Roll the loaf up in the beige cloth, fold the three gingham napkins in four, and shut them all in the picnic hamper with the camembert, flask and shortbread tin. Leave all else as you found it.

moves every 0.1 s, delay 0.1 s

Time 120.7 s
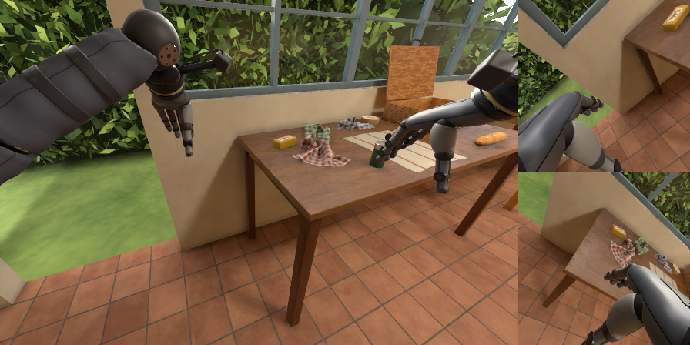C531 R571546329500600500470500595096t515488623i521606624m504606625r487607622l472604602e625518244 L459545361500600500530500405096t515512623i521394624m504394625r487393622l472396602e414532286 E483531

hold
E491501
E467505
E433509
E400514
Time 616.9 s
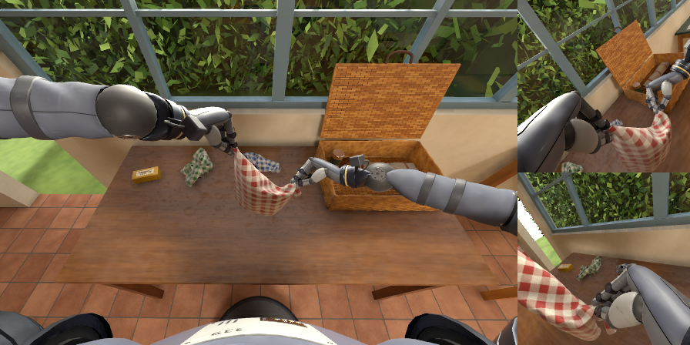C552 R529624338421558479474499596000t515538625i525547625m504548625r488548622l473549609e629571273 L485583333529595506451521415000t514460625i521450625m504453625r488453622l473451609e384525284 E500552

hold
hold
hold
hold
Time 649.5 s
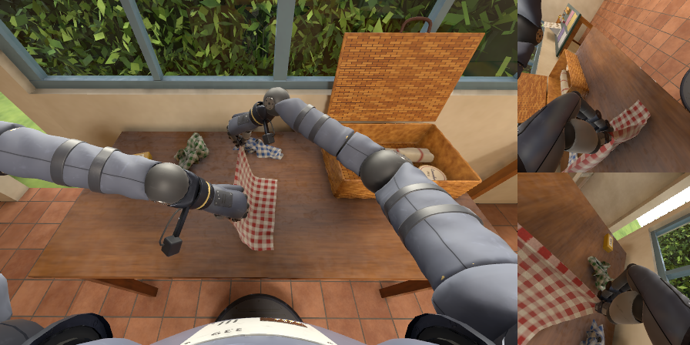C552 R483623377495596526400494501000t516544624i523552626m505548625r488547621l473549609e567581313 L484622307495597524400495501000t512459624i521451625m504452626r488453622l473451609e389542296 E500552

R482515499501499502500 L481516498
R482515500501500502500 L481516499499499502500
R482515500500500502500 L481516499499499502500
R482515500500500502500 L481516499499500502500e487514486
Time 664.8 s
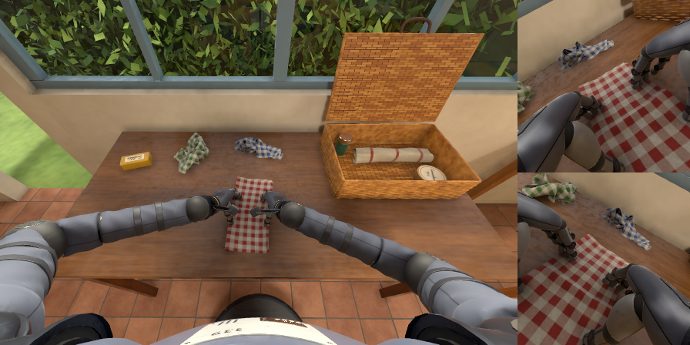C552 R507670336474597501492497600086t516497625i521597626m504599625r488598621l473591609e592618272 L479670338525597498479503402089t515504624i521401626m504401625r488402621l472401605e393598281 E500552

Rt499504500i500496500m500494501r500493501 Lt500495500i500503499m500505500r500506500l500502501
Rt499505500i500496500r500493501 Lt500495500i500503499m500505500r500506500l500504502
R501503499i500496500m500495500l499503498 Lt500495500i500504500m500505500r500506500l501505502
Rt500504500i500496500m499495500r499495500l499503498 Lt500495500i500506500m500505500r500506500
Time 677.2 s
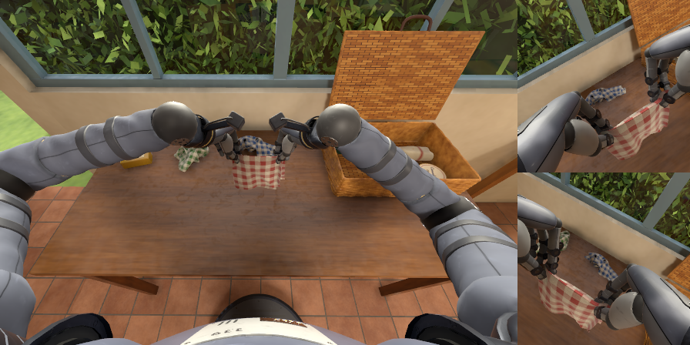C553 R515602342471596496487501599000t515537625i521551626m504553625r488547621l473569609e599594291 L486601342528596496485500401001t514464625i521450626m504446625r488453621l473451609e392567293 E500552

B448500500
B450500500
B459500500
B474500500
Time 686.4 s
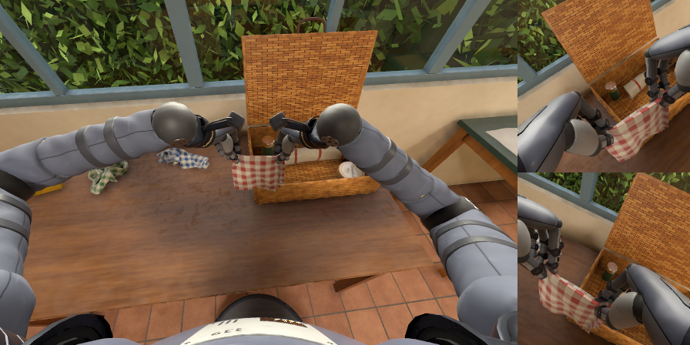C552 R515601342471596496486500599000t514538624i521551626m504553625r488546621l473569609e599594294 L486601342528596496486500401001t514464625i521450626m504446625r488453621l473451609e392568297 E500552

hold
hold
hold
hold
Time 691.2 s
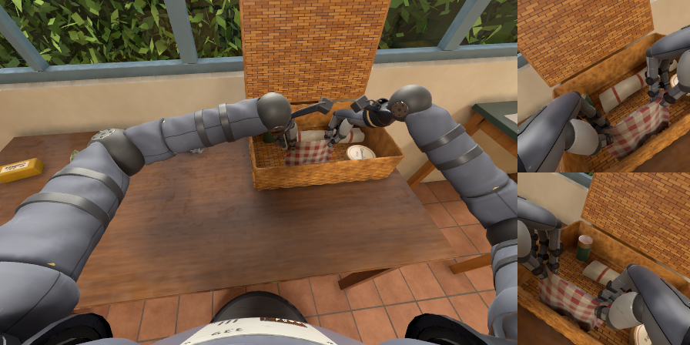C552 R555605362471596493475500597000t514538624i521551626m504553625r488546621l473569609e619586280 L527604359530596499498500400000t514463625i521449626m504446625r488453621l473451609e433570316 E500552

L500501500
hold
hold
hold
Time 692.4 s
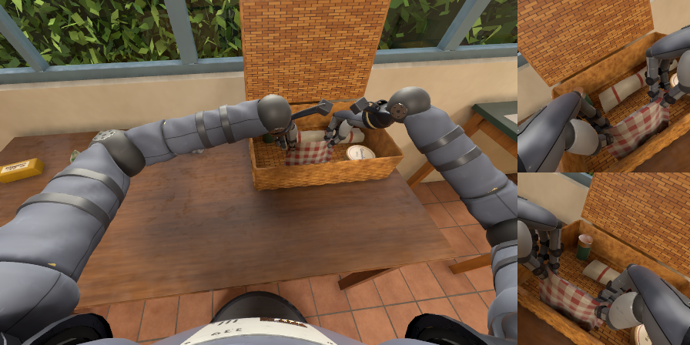C552 R555606362472596493475500597000t514538624i521551626m504553625r488546621l473569609e619586280 L527606359530596499498500400000t514463625i521449626m504446625r488453621l473451609e434571316 E500552

R500513499 L500513499498500501500
R500514500498500499500 L500514500498500501500
R500513502498500499500 L500514502498500500500
R499512504498500500500 L499513504498500500500
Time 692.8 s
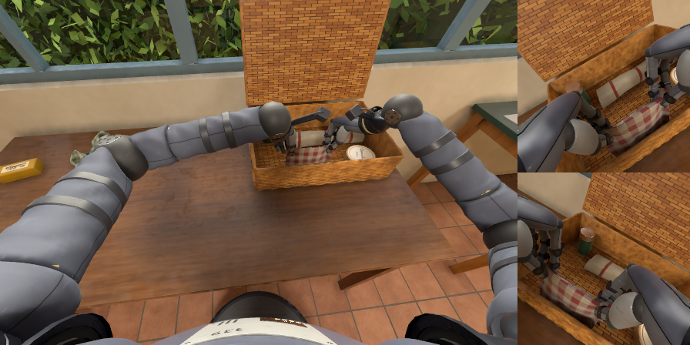C552 R555611362473596490475503597000t514538624i521551626m504553625r488546621l473569609e618588279 L527611358529596497498497400000t514463625i521449626m504446625r488453621l473451609e434573315 E500552

R499512506498500500500 L499511506498500500500
R499511509498500499500 L499511509498500500500
R499510510498500499500 L499511510498500500500
R498511510 L498510510498500500500
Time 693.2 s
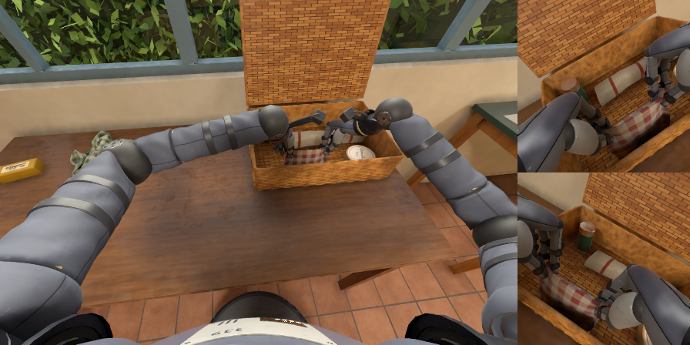C552 R555616365474596487475507597000t514538624i521551626m504553625r488547621l473569609e616589281 L527616362529596493498494400000t514463625i521449626m504446625r488453621l473451609e435576314 E500552

R499511510498500499500 L498510510498500500500
R499510510498500499500 L499510510498500500500
R499510510498500500500 L499511510498500500500
R499511509498500500500 L499511509498500500500
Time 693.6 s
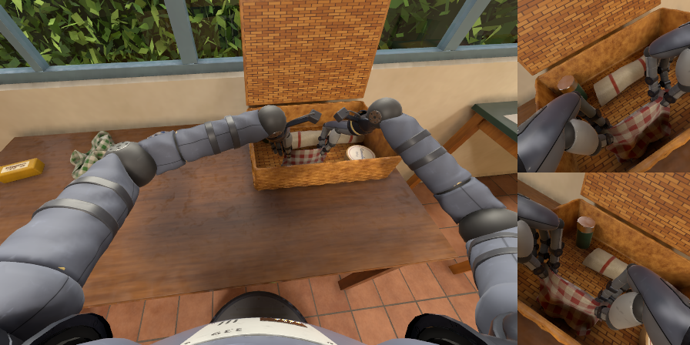C552 R554621369474595484475510596000t514538624i521551626m504553625r488546621l473569609e612591285 L526621366529595490498490400000t514463625i521449626m504446625r488453621l473451609e437577314 E500552

R499511509498500499500 L498511509498500500500
R499510510498500499500 L498510510498500500500
R498510510498500499500 L498510510498500500500e505499501
R499510510498500499500 L498511510498500500500
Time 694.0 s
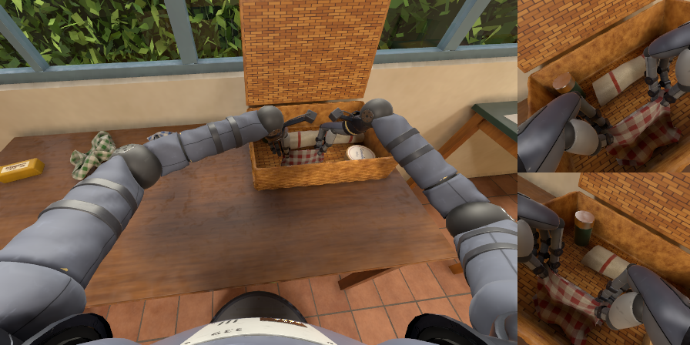C552 R554626373475595480475513596000t514538624i521551626m504553625r488546621l473569609e608591288 L526626370529595487498487401000t514463625i521449626m504446625r488453621l473451609e439578314 E500552

R499510510498500499500 L499510510498500500500
R499510510498500499500 L499510510497500500500
R499511510498500499500 L498510510497500500500
R499510510498500499500 L498511510498500500500
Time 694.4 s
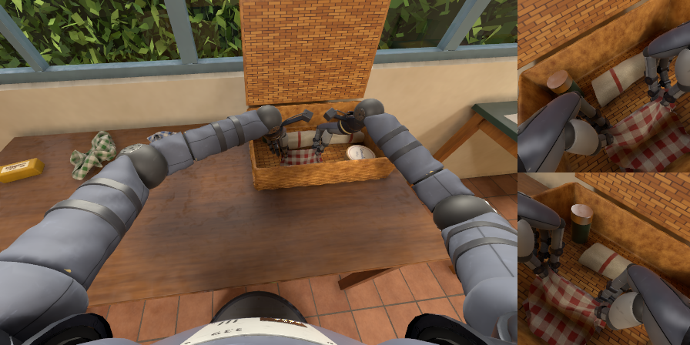C552 R553630377476594477475517595000t514538624i521551626m504553625r488546621l473569609e604592292 L525630374528594483497483401000t514463625i521449626m504446625r488453621l473451609e442579314 E500552

R499510510498500499500 L499511510498500500500
R499511510498500499500 L499510510498499500500
R499511510498501500500 L499510510497500500500t502488496
R499510510497501500500 L498510510498500500500t502489497
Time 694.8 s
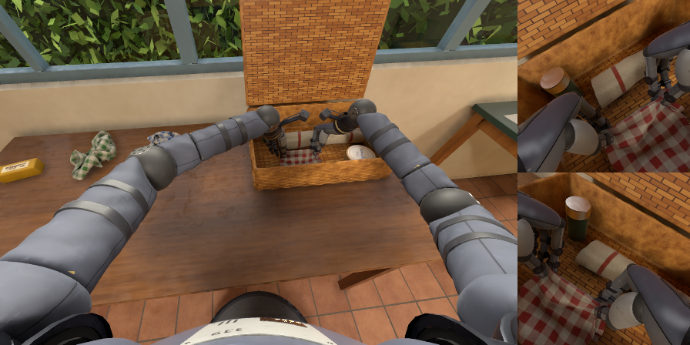C552 R553635381477594474475521595000t514538624i521551626m504553625r488547621l473569609e599591296 L525635378529594480498479402000t514463625i521449626m504446625r488453621l473451609e446580314 E500552

R499510510497500499500 L498510510498500500500
R498510510 L498511510498500500500
R499510509499500499500 L499510509498500500500
R500509508498500499500 L499509508498500500500e514495501
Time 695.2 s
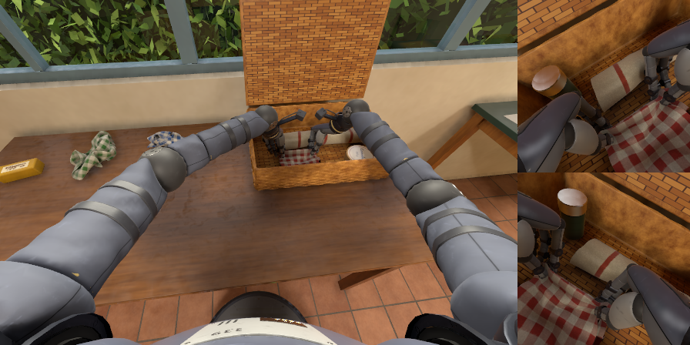C552 R552639386478593470475524594000t514538624i521551626m504553625r488546621l473569609e593590300 L524639383529593476497476403000t514463625i521449626m504446625r488453621l473451609e452580313 E500552

R500505506 L500506505e510494502
R500503503 L499502504t502488496i499509497e504496501
Lt502489497e502498501
hold
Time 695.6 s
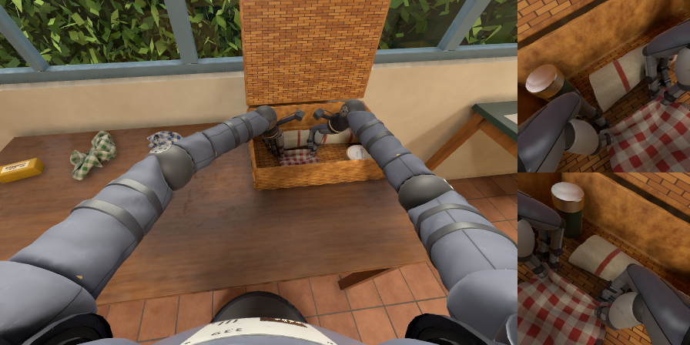C552 R552642388478593469475526593000t514538624i521551626m504552625r488546621l473569609e589589303 L524642385529592475497474403000t514463625i522449626m504446625r488453621l473451609e456578313 E500552

Lt501489496
Lm500502500
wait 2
R500498499 L500499499
R500495497 L500495497
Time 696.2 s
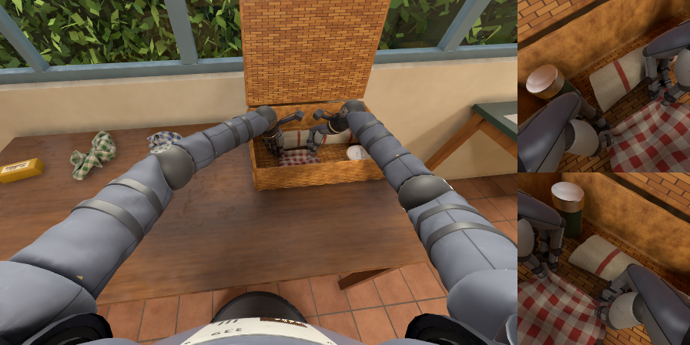C552 R552642388478593469476526594000t514538624i521551626m504552625r488546621l473569609e589589303 L524642385529592475497474403001t514464625i522450625m504446625r488453621l473451609e456578314 E500552

R501488493501500501500 L500488493502500500500
R502481489503500501500 L501480489503500500500
R502475486504500501500 L501476486504500500500t502487496m500501499
R502473484504500501500 L501473484504500500500t502485496i499509497m500502499
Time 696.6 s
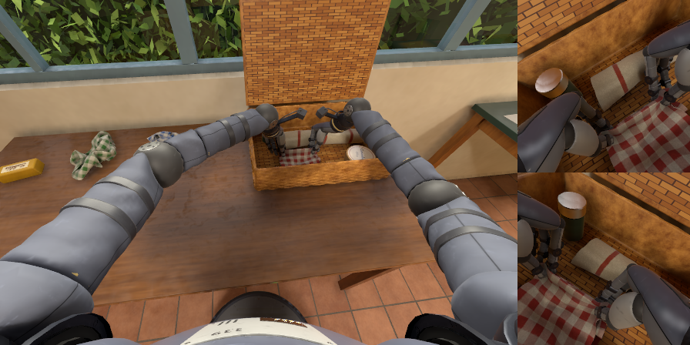C552 R552636384478593472475523594000t514538624i521551626m504552625r488546621l473569609e593590300 L525636381529593478497477403000t514464625i522450625m504446625r488453621l473451609e450577314 E500552

R502473484503500501500 L501473484504500500500t502483495
R502473485503500501500 L501473485503500500500t502482494i498510496e484489503
R501473485504500501500 L502473485503500500500t502481493i497512495m501503498e486486503
R501473485504500501500 L502473486504500500500t502483494i497511496
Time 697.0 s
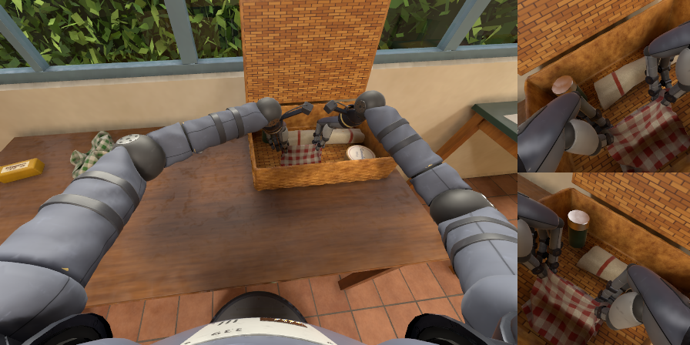C552 R553624378476595478476517596000t514538624i521551626m504552625r488546621l473569609e602590294 L525624375529594484498484401000t515463625i522449626m504446625r488453621l473451609e442573316 E500552

R501471487503499502500e515491493 L501472487503500500500t502484495m500503499
R501471489502499502500 L501472488503500500500t502486495i499510496m500502499
R501471491503500501500 L501471490503501500500t502489496i500508497
R501471491503500501500 L501471491503501500500
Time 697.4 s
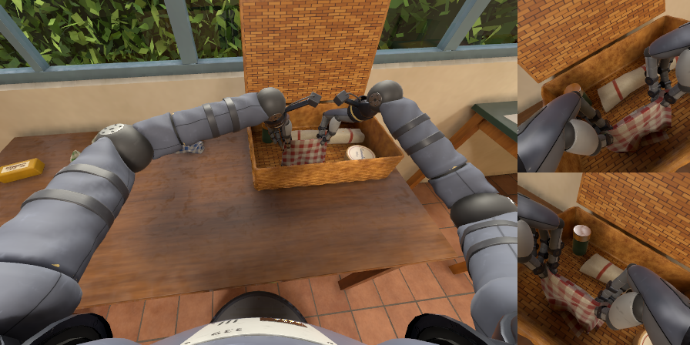C552 R554612373475595482475511596000t514538624i521551626m504552625r488546621l473569609e609587291 L526612370529595489498489401000t514463625i521450625m504446625r488453621l473451609e437568317 E500552

R501471490503500501500 L501470491503500500500m500501500
R501470490503500501500 L501471490503500500500
R501471491502500501500 L501471490503500500500e497483502
R501471491502500501500 L501471491502500500500
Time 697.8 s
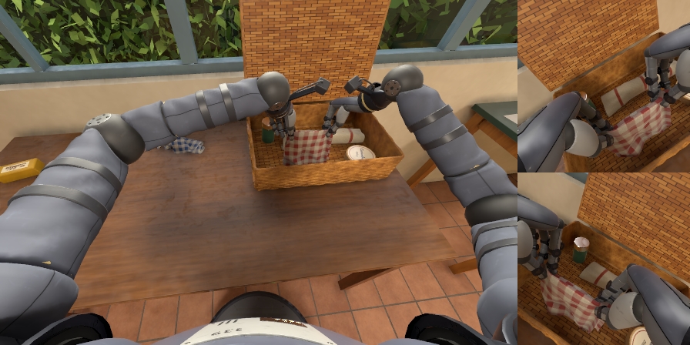C552 R554600369474596487475506597000t514538624i521551626m504552625r488546621l473569609e612584289 L526600366529596494498494400001t514464625i522451625m504446625r488453621l473451609e435563317 E500552

R501471491503500501500 L501471491503500500500
R501471490503499501500 L501472490503500500500
R502474487502499500500 L501475487502501500500
R502480484502500500500 L502480484502501500500
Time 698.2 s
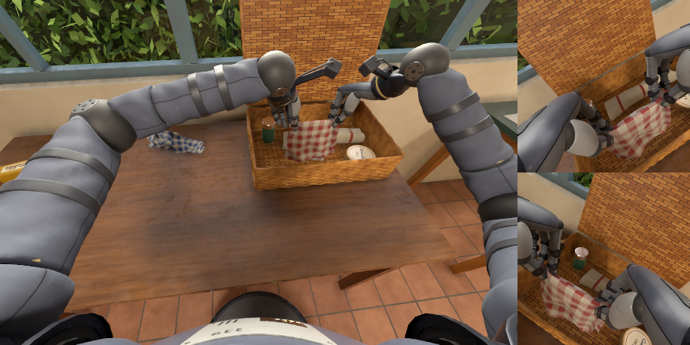C552 R555587365472596491474502597000t514538624i521551626m504552625r488546621l473569609e615580289 L527587362529596498498498400001t514464625i522451625m504446625r488453621l473451609e435556318 E500552

R502488479 L502488479
R503495474 L503495474e499494500
R503500471 L503500471
R503503472 L503503471
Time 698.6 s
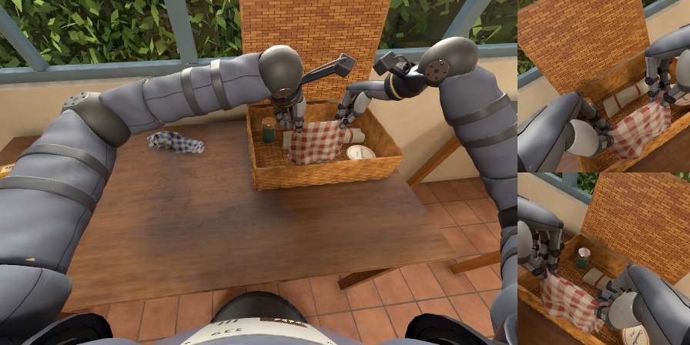C552 R556583355473596493475500597000t514538624i521551626m504552625r488546621l473569609e620578284 L528583352529596499497500400001t514464625i522451625m504446625r488453621l473451609e434553318 E500552

R503509477 L503509476
R502515483 L502515482
R501522489 L501522489
R501527494 L500527494
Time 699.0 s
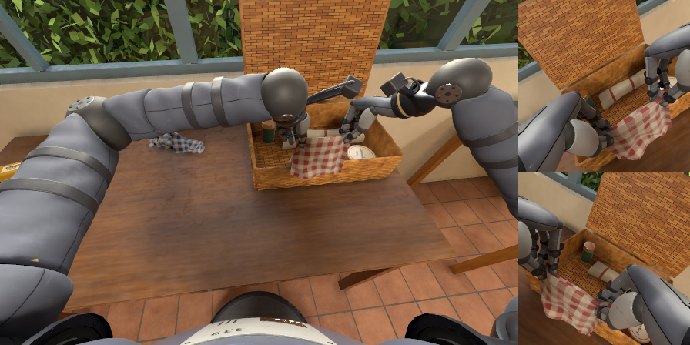C552 R557587346472596493475500597000t514538624i521551626m504552625r488546621l473569609e625579276 L529587343529596499497500400001t514464625i522451625m504446625r488453621l473451609e434555318 E500552

R501528496 L500528497
R500525497 L500525497e498510499
R500517498e503501492 L500517498e499506500
R500508499 L500508499
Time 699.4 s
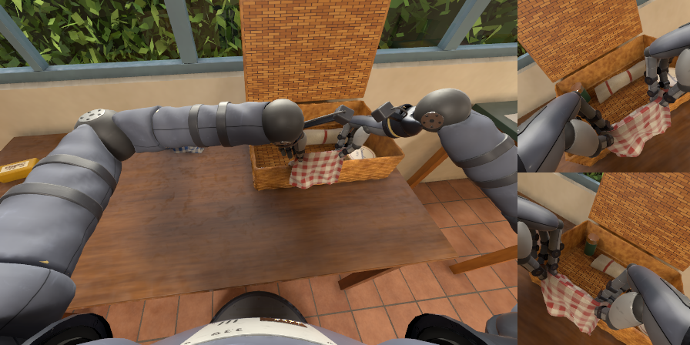C552 R557598344472596492475501597000t514538624i521551626m504552625r488546621l473569609e627582269 L529598341529596499497500400001t514464625i522451625m504446625r488453621l473451609e434561317 E500552

R500502500 L499503500
L499501500
R500500500
hold
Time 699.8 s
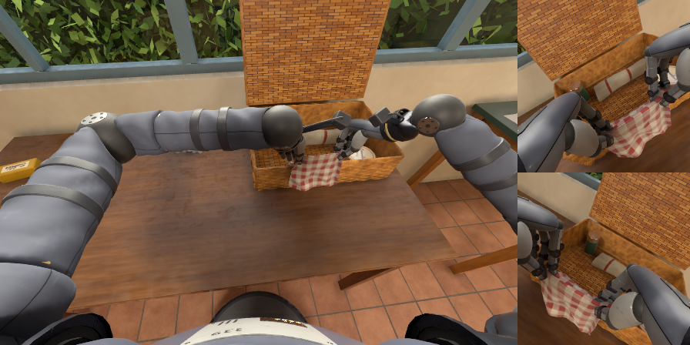C552 R557600344472596492475501597000t514538624i521551626m504552625r488546621l473569609e628582268 L529600341529596499497500400001t514464625i522451625m504446625r488453621l473451609e433562317 E500552

hold
hold
R500500501 L500500501
R500501503 L499501503
R499503507 L499503507
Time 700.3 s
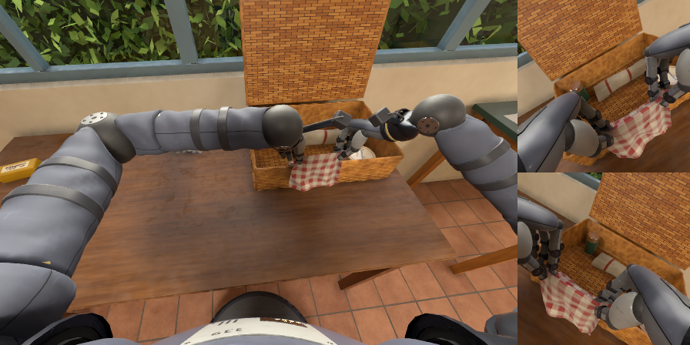C552 R557600345472596492475501597000t514538624i521551626m504552625r488546621l473569609e628582269 L529600342529596499497500400001t514464625i522451625m504446625r488453621l473451609e434562317 E500552

R498505511499500500500 L498505511499500500500
R498506514 L498506514498500500500
R499506516498500500500 L498506516
R499506516 L498506516499500500500
